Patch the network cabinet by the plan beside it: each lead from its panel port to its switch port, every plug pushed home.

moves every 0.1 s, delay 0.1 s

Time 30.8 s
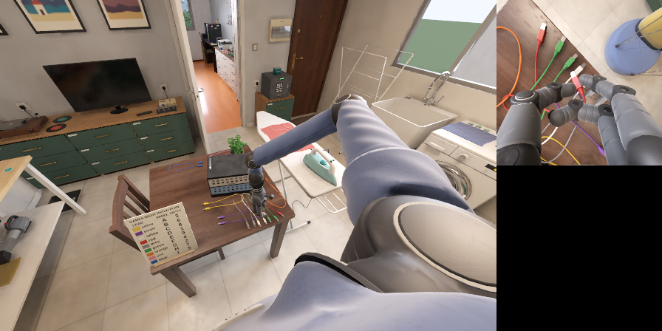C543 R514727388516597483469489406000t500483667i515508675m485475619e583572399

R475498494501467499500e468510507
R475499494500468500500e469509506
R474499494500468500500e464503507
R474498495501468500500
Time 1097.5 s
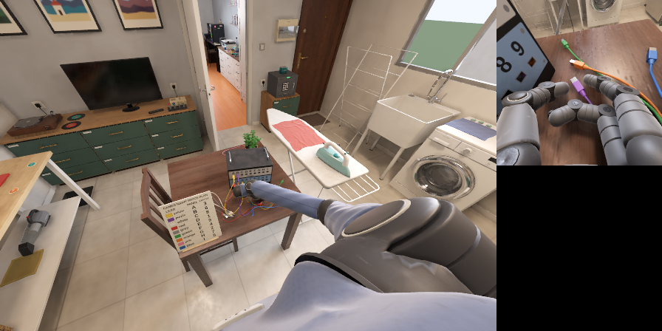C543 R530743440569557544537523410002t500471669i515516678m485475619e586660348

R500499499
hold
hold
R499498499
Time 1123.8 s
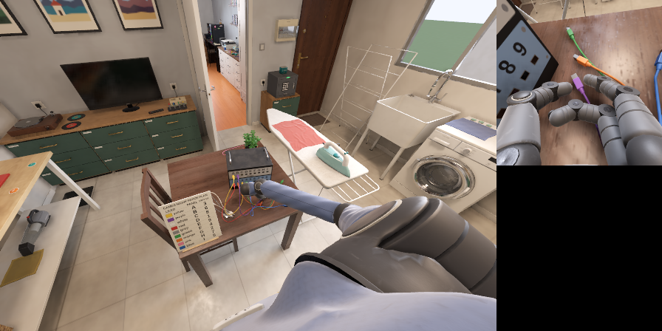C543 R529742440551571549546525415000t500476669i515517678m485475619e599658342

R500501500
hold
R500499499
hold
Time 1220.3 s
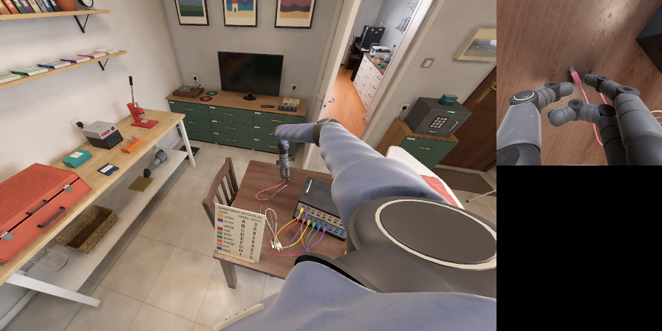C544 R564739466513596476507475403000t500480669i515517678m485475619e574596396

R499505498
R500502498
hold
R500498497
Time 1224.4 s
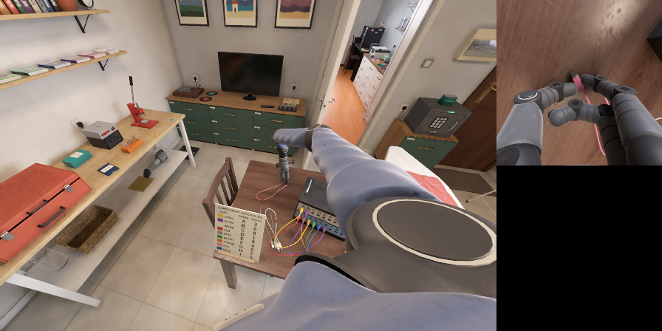C543 R564744466513596476508475404000t500485668i515511676m485475619e568601396

Rt500508495
Rt500510494
Rt500512494
Rt500513493
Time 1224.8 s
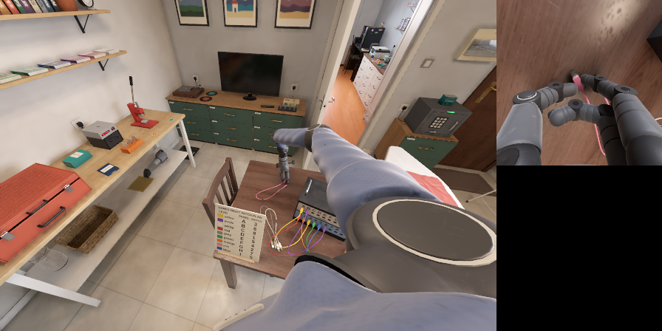C543 R564744466513596476508475404000t500486666i515511676m485475619e568601396

R500499498t500514493
R500495497t500515493
R500489497
R501484497
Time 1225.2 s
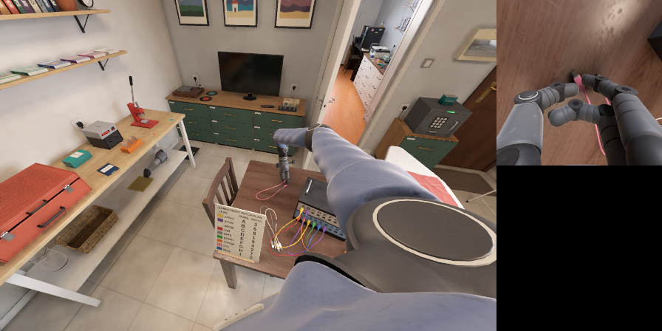C544 R563743466513596476508475404000t500489667i515513677m485475619e571599395

R500483497t500511494
R499484496
R497485496501500499500
R496485496501500498500
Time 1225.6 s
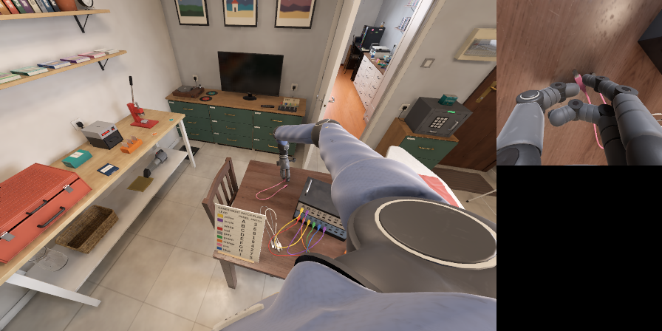C544 R563737466513596477508476403000t500489667i515513677m485475619e577594396

R495485495
R494486494500500498500
R495486494
R496486496500501498500
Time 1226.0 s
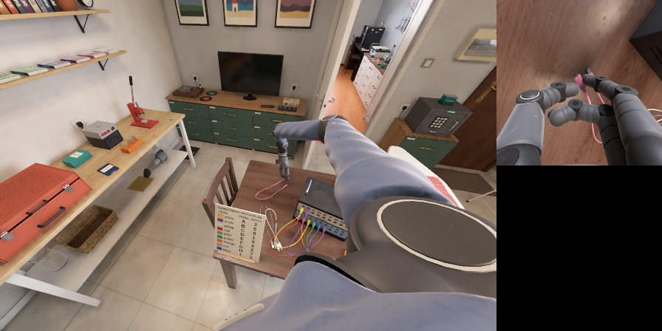C544 R561732464516596478507476403000t500489667i515513677m485475619e580590396

R497487496e492494504
R497491496500500499500e490494505
R498494498e490497503
R499497498
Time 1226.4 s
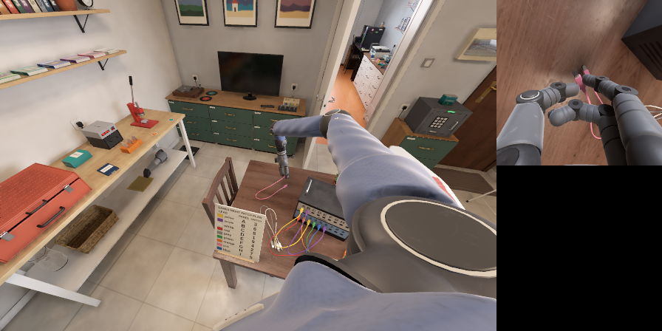C544 R560728464517596478506477403000t500489667i515513677m485475619e581585397

hold
hold
R497493497501498499500
R494486496503495498500
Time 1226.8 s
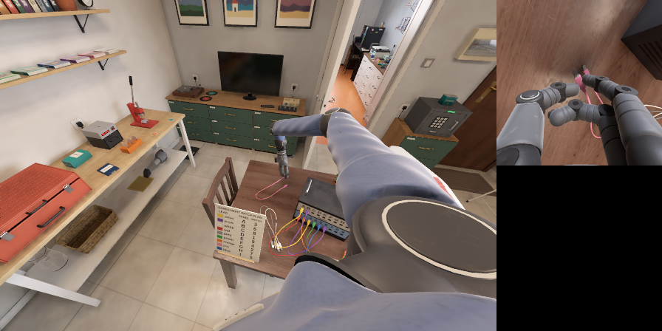C544 R560727464518596478507477403000t500489667i515513677m485475619e581584397

R490475494506491496500
R487466492508488495500
R483457491510484495500
R482453490511482495500
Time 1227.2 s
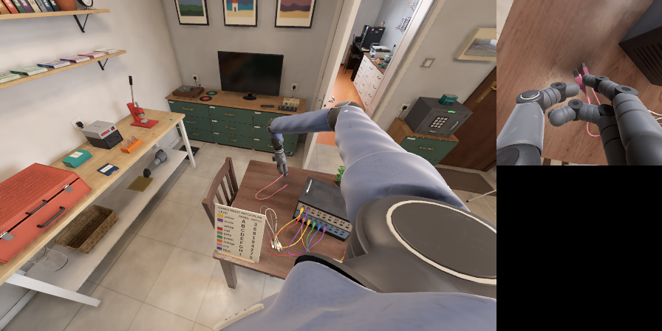C544 R555717462525596490520485403000t500490667i515513677m485475619e591574396

R480450489512481495500
R480450489512481495500e519472495
R481451490512481496500
R482451490512481497500
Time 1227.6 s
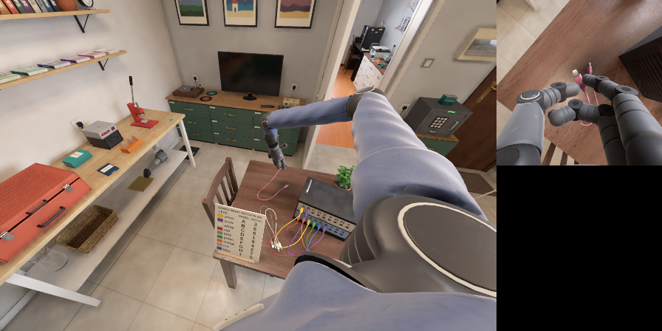C543 R547696459530594516546500411000t500490667i515514677m485475619e602561393

R483451490512481498500
R483451491513481499500
R483451491513481499500
R483451492513481499500e529488483
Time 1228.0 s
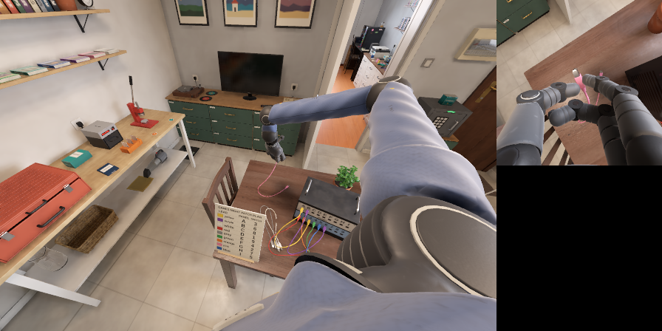C543 R540675456524588541569515429000t500490667i515513677m485475619e614554387

R483451493513481500500e532490481
R484451493514481501500e537494475
R484452493514480502500e543499470
R485450494513480503500
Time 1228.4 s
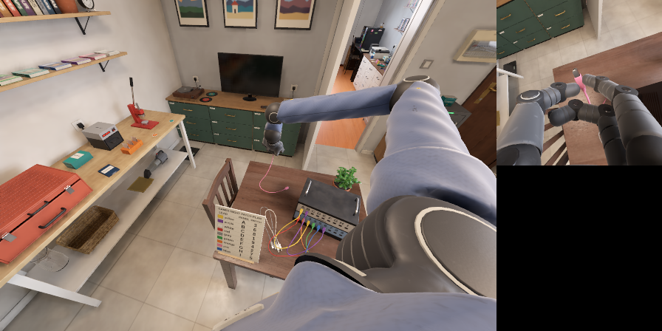C543 R532656453509578562585526455000t500490667i515513677m485475619e628552378

R485449494512480504500
R485451494512480505500
R485452495512480505500
R485451496512479506500
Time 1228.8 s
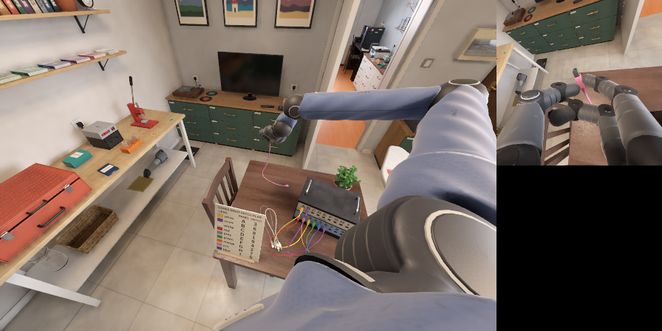C543 R525635452486566574592536486000t500490667i515514677m485475619e645553363

R486450497512479507500
R488449498512479508500
R490448497511480508500
R491446498509481507500
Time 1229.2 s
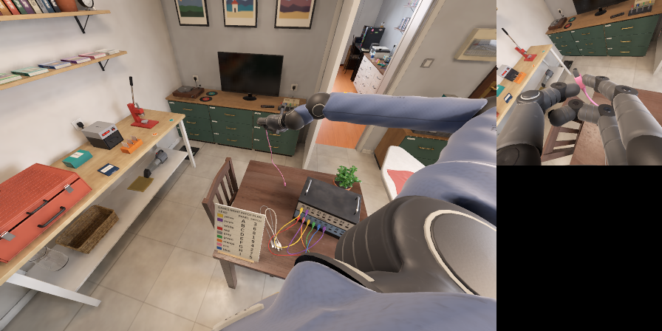C543 R518614451459551576588544518000t500490667i515514677m485475619e659555346

R492444499508482506500e518506472
R493444499506483506500e514507478
R495443499505484506500e509506483
R496442499505485506500e508504487
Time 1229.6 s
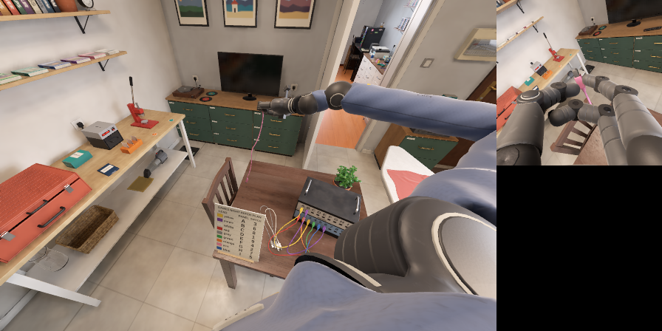C543 R515591450438540568577547542000t500490667i515514677m485475619e664557339

R497442499505485506500e506503490
R497443499504485506500e503501495
R497442499504485506500
R496443499504485505500
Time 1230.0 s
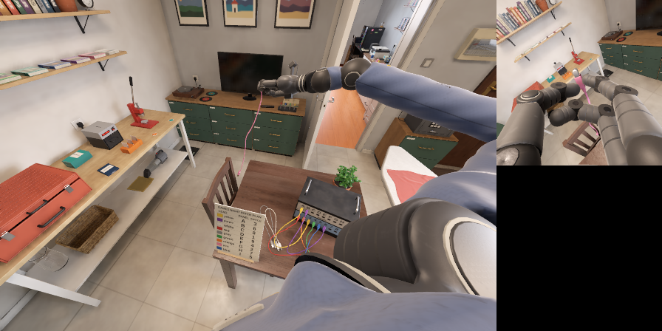C543 R513567450423531555563550560000t500490667i515514677m485475619e665557337

R496446499504486505500
R496450499503487505500
R497459498502489504500
R497468498502491503500
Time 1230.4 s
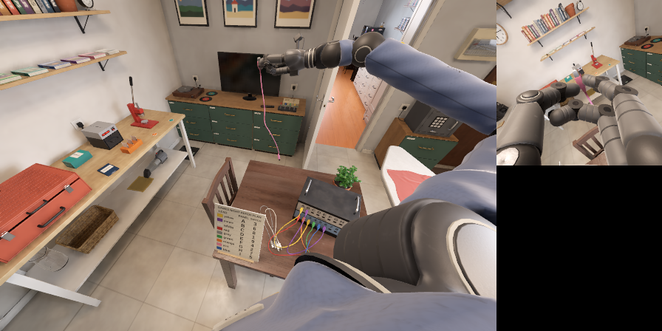C543 R511546450411523540546550573000t500490667i515514677m485475619e662555341

R498479498501494503500
R498487498501497502500
R499493498
R499495498
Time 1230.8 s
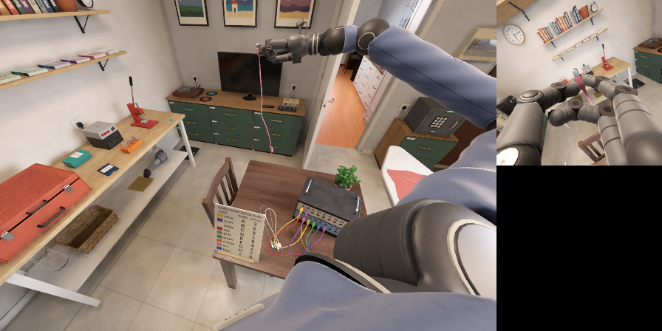C543 R510538449408520534539550577000t500490667i515514677m485475619e661554342

hold
hold
hold
hold
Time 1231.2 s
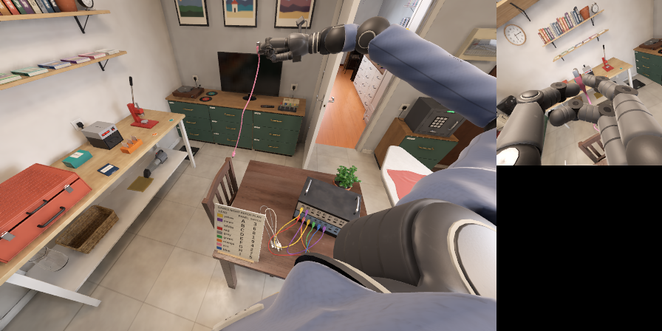C543 R510538449408519534539550577000t500490667i515514677m485475619e661554342

hold
hold
hold
hold
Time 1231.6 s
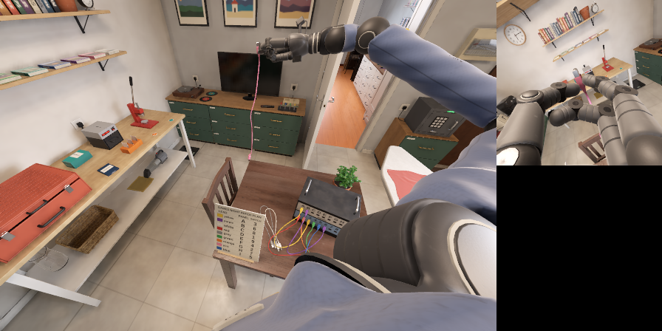C543 R510538449408519534539550577000t500490667i515514677m485475619e661554342

hold
hold
hold
hold
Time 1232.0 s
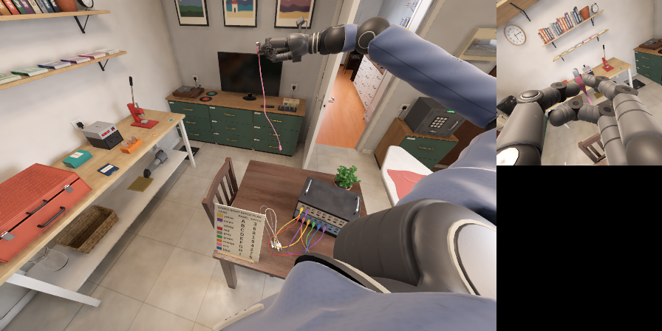C543 R510538450408519534539550577000t500490667i515514677m485475619e661554342

hold
hold
hold
hold
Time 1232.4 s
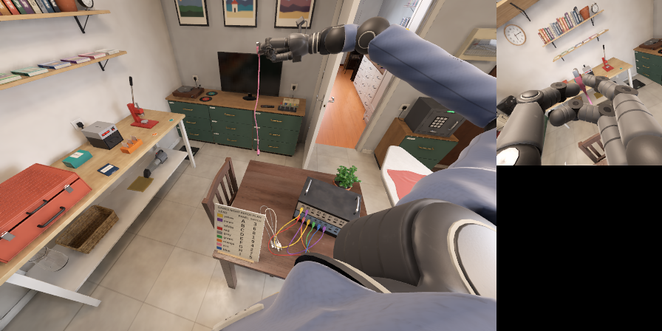C543 R510538450408519534539550577000t500490667i515514677m485475619e661554342

hold
hold
hold
hold
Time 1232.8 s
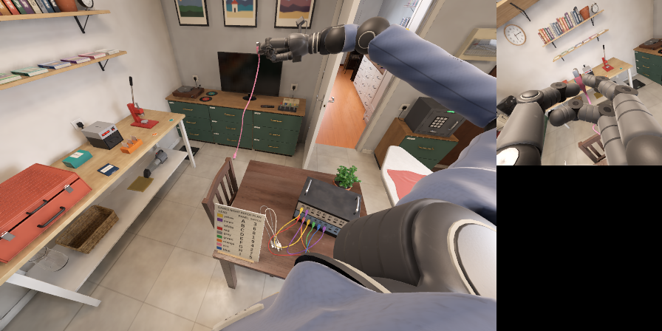C543 R510538450408519534539550577000t500490667i515514677m485475619e661554342

hold
hold
hold
hold
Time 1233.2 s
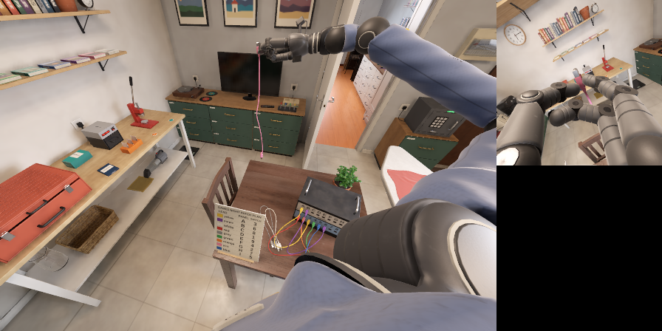C543 R510538450408519534539550577000t500490667i515514677m485475619e661554342

hold
hold
hold
hold
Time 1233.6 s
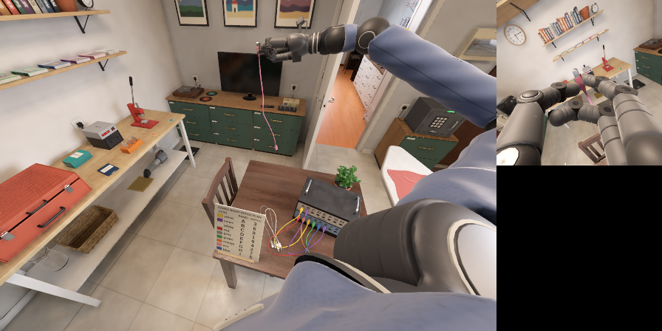C543 R510538450408519534539550577000t500490667i515514677m485475619e661554342

hold
hold
hold
hold
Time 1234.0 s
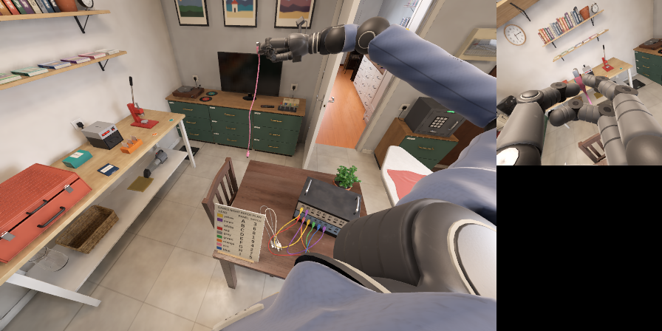C543 R510538450408519534539550577000t500490667i515514677m485475619e661554342

hold
hold
hold
B497499500
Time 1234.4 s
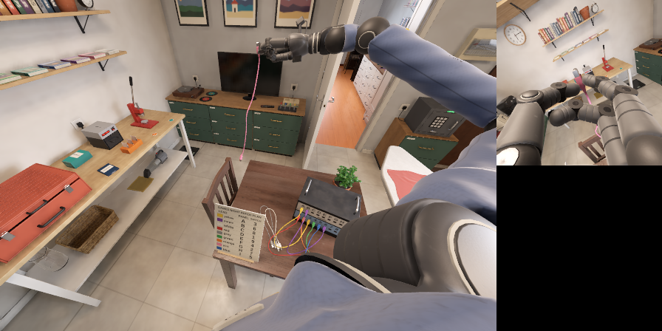C543 R510538450408519534539550577000t500490667i515514677m485475619e661554342

B492496499
B485493499
B478491498
B471488498
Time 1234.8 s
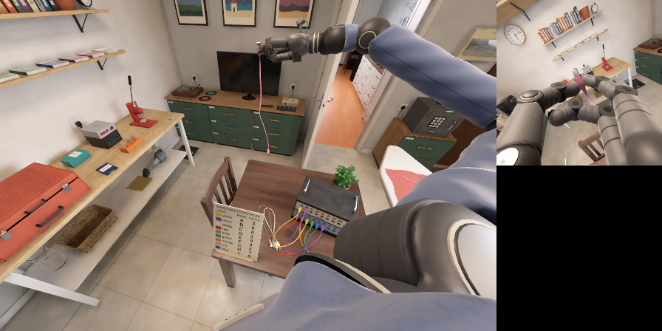C544 R511538449408520534539550577000t500490667i515514677m485475619e664554340

B465485497
B460483496
B454481496
B449479496
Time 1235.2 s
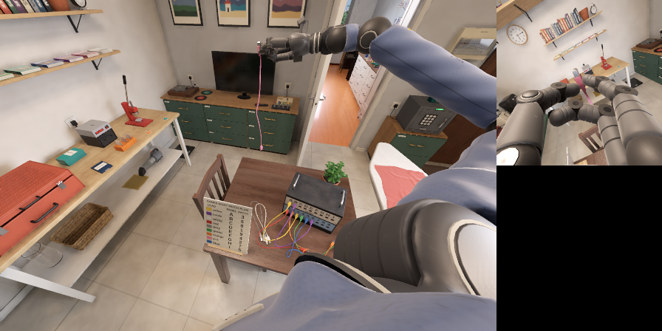C543 R511538449408519534539550577000t500490667i515514677m485475619e665554340

B444477495
B441475494
B438474494
B435473494
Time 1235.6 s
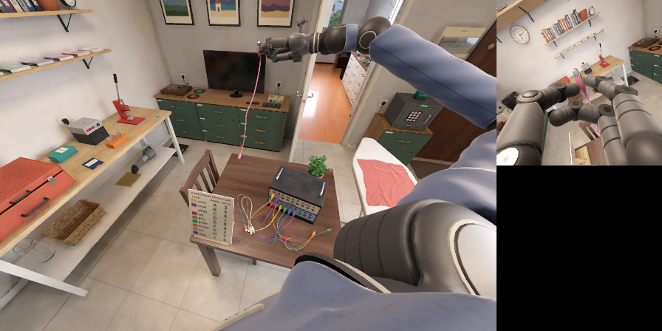C543 R511538449408519534539550577000t500490667i515514677m485475619e665554339

B433472494
B432472494
B430471494
B431471494
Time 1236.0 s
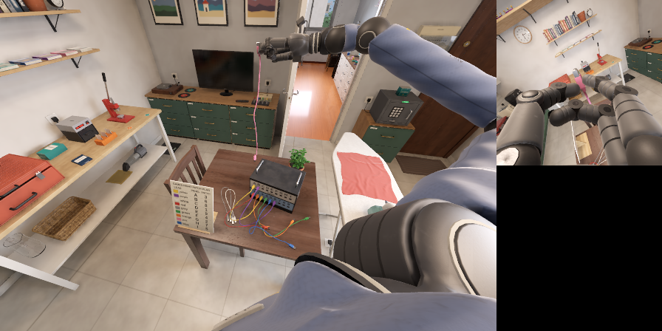C543 R510538449408519534539550577000t500490667i515514677m485475619e665554339

B432472494
B434473493
B436473494
B439475495
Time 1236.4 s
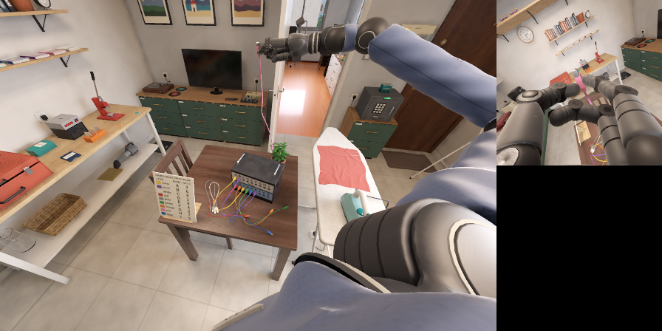C543 R510538450408519534539550577000t500490667i515514677m485475619e664554340

B442476495
B447478495
B451480495
B456482496
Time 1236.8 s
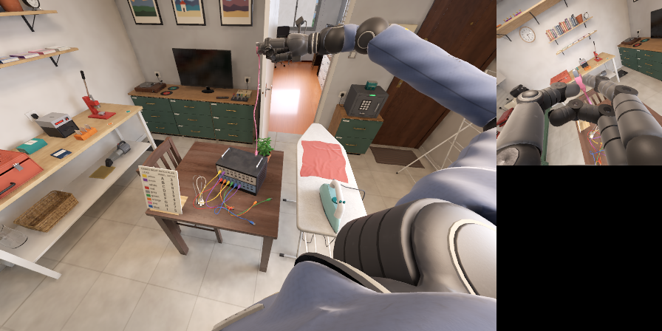C543 R510538450408519534539550577000t500490667i515514677m485475619e663554341

B462484497
B469486497
B475489497
B481492498
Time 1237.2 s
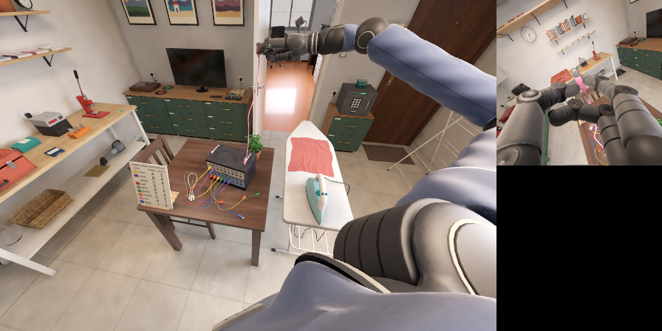C543 R510538450408519534539550577000t500490667i515514677m485475619e661554343

B488495499
B494498500
hold
hold
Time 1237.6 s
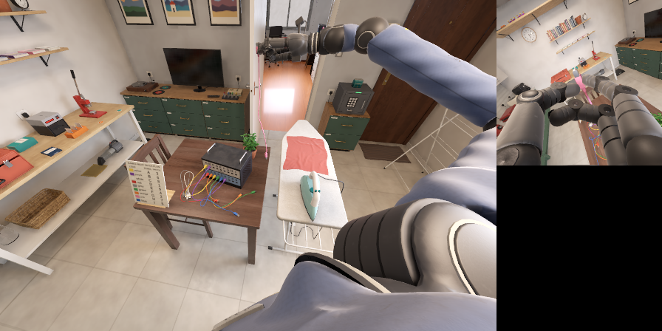C543 R510538450408519534539550577000t500490667i515514677m485475619e660554343

hold
hold
hold
hold
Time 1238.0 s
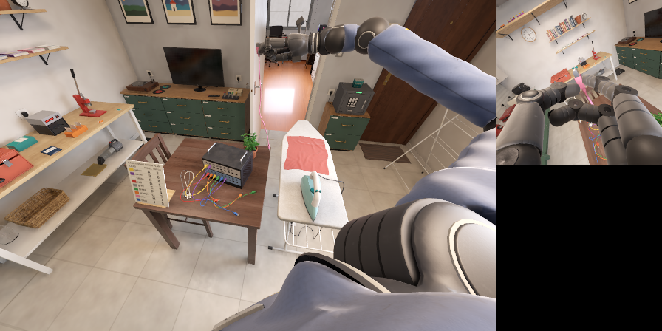C543 R510538450408520534539550577000t500490667i515514677m485475619e662554342

hold
hold
hold
hold
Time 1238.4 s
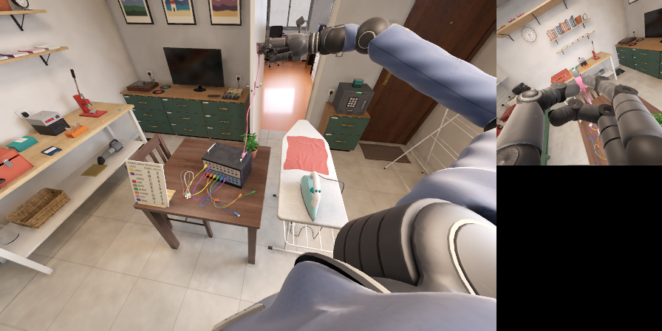C543 R510538450408519534539550577000t500490667i515514677m485475619e661554342

hold
hold
hold
hold
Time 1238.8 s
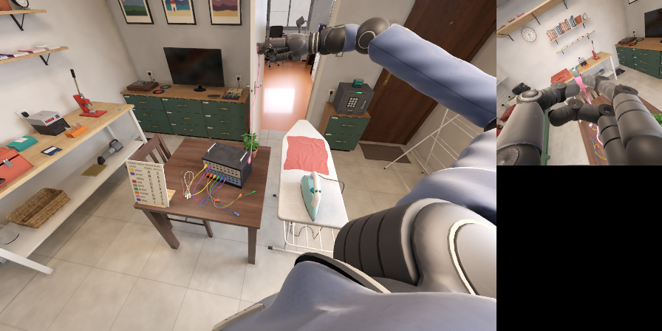C543 R510538449408519534539550577000t500490667i515514677m485475619e661554342

hold
hold
hold
hold
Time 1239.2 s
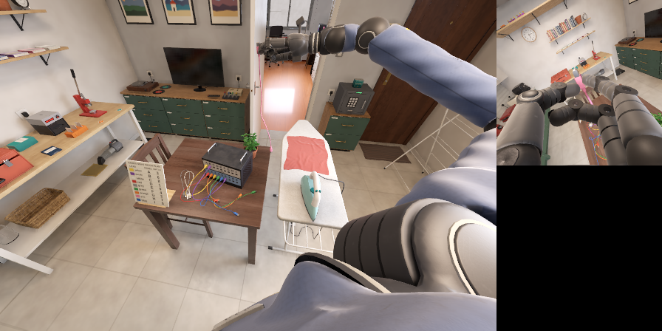C543 R510538450408519534539550577000t500490667i515514677m485475619e661554342

hold
hold
hold
hold
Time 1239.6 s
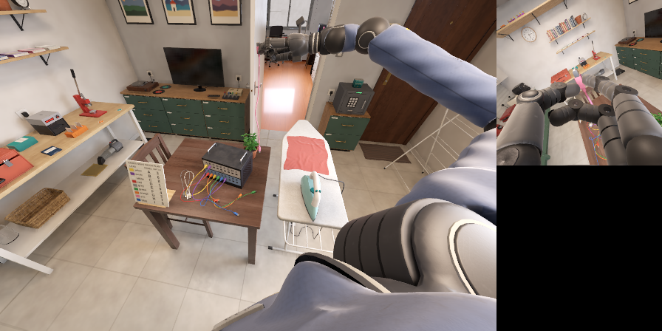C543 R510538450408519534539550577000t500490667i515514677m485475619e661554342

hold
hold
hold
hold
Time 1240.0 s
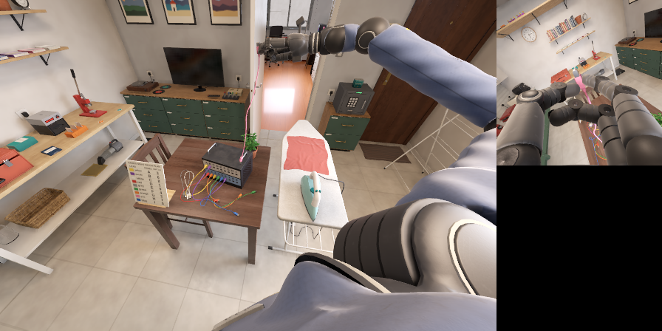C543 R510538450408519534539550577000t500490667i515514677m485475619e661554342

hold
hold
hold
hold
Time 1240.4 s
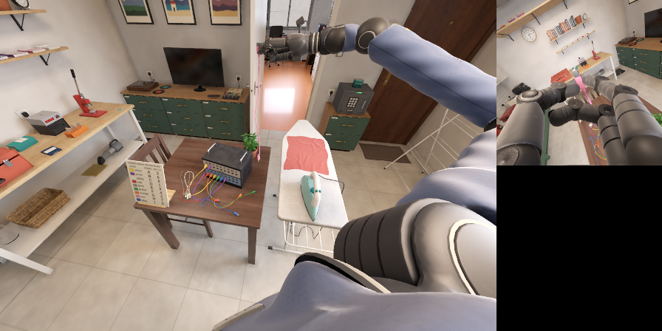C543 R510538450408519534539550577000t500490667i515514677m485475619e661554342

hold
hold
hold
hold
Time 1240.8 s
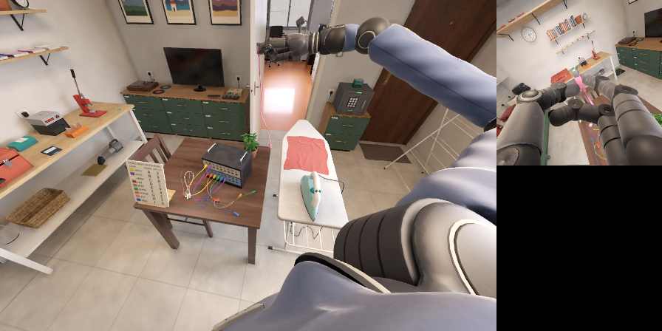C543 R510538450408519534539550577000t500490667i515514677m485475619e661554342

hold
hold
hold
hold
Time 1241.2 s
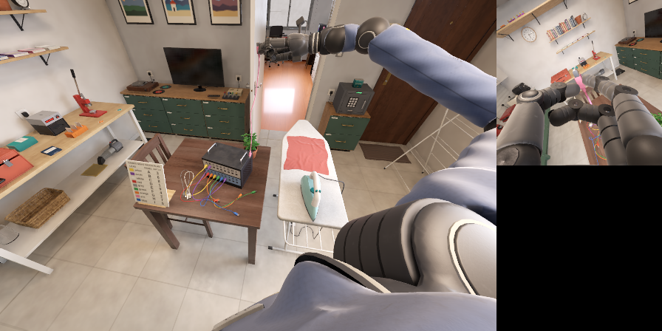C543 R510538450408519534539550577000t500490667i515514677m485475619e661554342

hold
hold
hold
hold
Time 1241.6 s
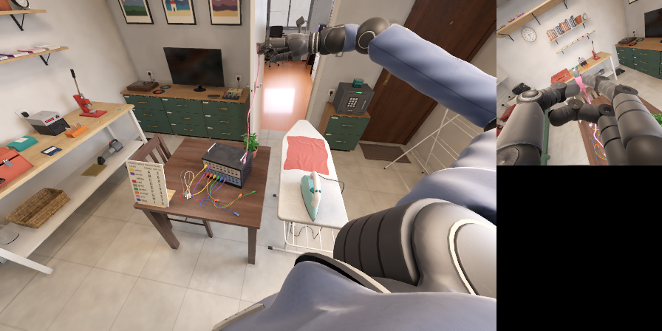C543 R510538450408519534539550577000t500490667i515514677m485475619e661554342

hold
hold
hold
hold
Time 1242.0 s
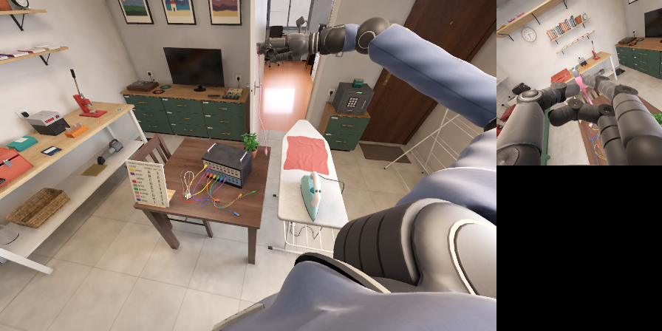C543 R510538450408519534539550577000t500490667i515514677m485475619e661554342

hold
hold
hold
hold
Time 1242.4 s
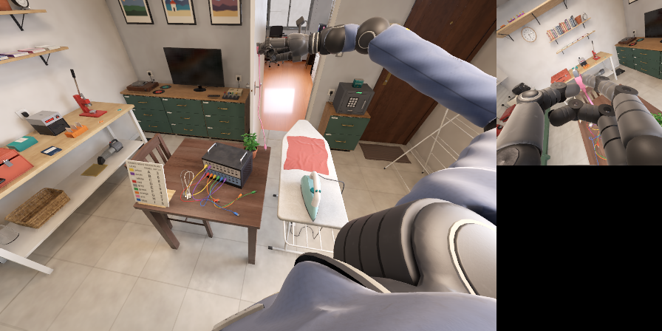C543 R510538450408519534539550577000t500490667i515514677m485475619e661554342

hold
hold
hold
hold
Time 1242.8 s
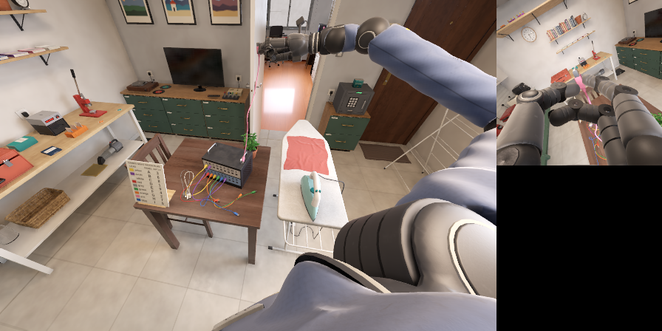C543 R510538449408519534539550577000t500490667i515514677m485475619e661554342

hold
hold
hold
hold
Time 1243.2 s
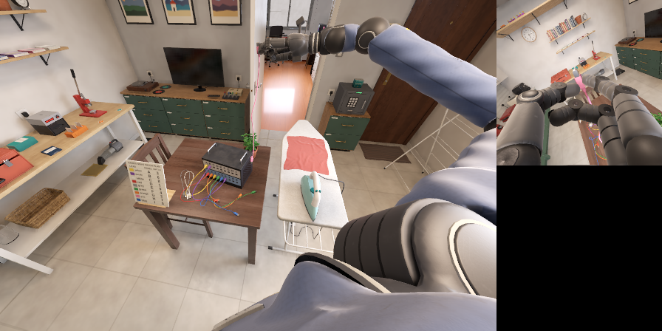C543 R510538450408519534539550577000t500490667i515514677m485475619e661554342

hold
hold
hold
hold
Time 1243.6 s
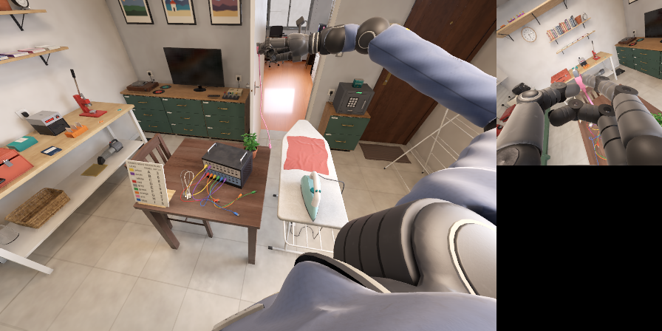C543 R510538450408519534539550577000t500490667i515514677m485475619e661554342

hold
hold
hold
hold
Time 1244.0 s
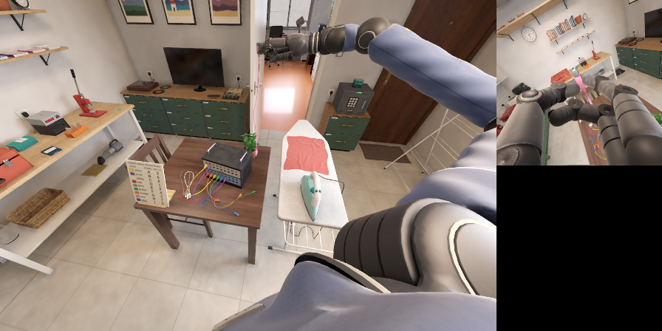C543 R510538450408519534539550577000t500490667i515514677m485475619e661554342

hold
hold
R500501495
R500505491499500499500
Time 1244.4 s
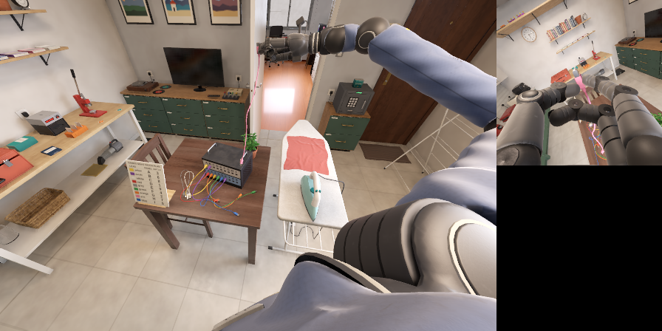C543 R510538449408519534539550577000t500490667i515514677m485475619e662554342

R501512485498499498500
R502519480497498497500
R503525475497498496500
R503528473496498495500
